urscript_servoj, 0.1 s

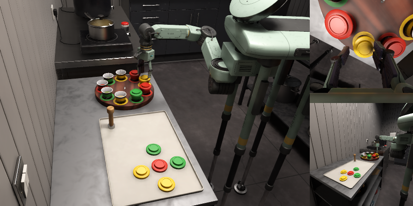R joints 92 105 -76 110 -71 97 -23, 593 -245 918, 1 0 -100, 71 -71 0, 57. Torso joints 584. Base. Camera 626 1120 1657, -6 -82 -57, -100 4 5
servoj([1.6024, 1.8398, -1.3240, 1.9263, -1.2315, 1.6941, -0.4037])
rq_move(133)
set_torso([0.584])
set_base([0.000, 0.000, 0.0000])

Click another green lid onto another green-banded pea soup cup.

servoj([1.5892, 1.8758, -1.2706, 1.9954, -1.1680, 1.7003, -0.3124])
set_base([0.000, 0.000, 0.0002])
